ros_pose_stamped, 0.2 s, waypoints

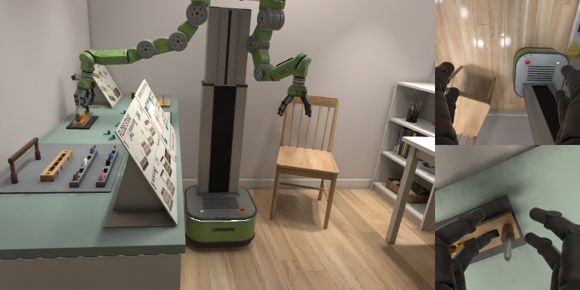R 39 -804 83, -7 -18 -98, -94 34 0, 54, tips 18 -35 147, 18 35 147, -18 31 147, -18 -31 147. L 351 294 136, 0 0 -100, 0 -100 0, 126, tips 18 74 147, 18 -74 147, -18 -74 147, -18 74 147. Base. Camera 1888 -316 502, -93 14 -33, 12 99 6
right_pose: {position: {x: 0.0387, y: -0.8038, z: 0.0833}, orientation: {x: 0.572, y: -0.814, z: 0.057, w: 0.081}}
right_gripper: {position: 0.0543}
right_thumb: {thumb_x: 0.0184, thumb_y: -0.0351, thumb_z: 0.1466}
right_index: {index_x: 0.0184, index_y: 0.0352, index_z: 0.1465}
right_middle: {middle_x: -0.0184, middle_y: 0.0312, middle_z: 0.1470}
right_ring: {ring_x: -0.0184, ring_y: -0.0312, ring_z: 0.1471}
left_pose: {position: {x: 0.3508, y: 0.2936, z: 0.1358}, orientation: {x: -1.000, y: 0.000, z: 0.000, w: 0.001}}
left_gripper: {position: 0.1261}
left_thumb: {thumb_x: 0.0184, thumb_y: 0.0740, thumb_z: 0.1466}
left_index: {index_x: 0.0184, index_y: -0.0741, index_z: 0.1465}
left_middle: {middle_x: -0.0184, middle_y: -0.0741, middle_z: 0.1465}
left_ring: {ring_x: -0.0184, ring_y: 0.0741, ring_z: 0.1465}
base: {forward: 0.0000, left: 0.0000, turn_left: 0.000}

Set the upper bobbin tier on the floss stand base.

right_pose: {position: {x: 0.0450, y: -0.7993, z: 0.1056}, orientation: {x: 0.552, y: -0.828, z: 0.054, w: 0.081}}
right_gripper: {position: 0.0559}
right_thumb: {thumb_x: 0.0184, thumb_y: -0.0358, thumb_z: 0.1467}
right_index: {index_x: 0.0184, index_y: 0.0366, index_z: 0.1465}
right_middle: {middle_x: -0.0184, middle_y: 0.0360, middle_z: 0.1467}
right_ring: {ring_x: -0.0184, ring_y: -0.0360, ring_z: 0.1468}
left_pose: {position: {x: 0.3510, y: 0.2937, z: 0.1357}, orientation: {x: -1.000, y: 0.000, z: 0.001, w: 0.001}}
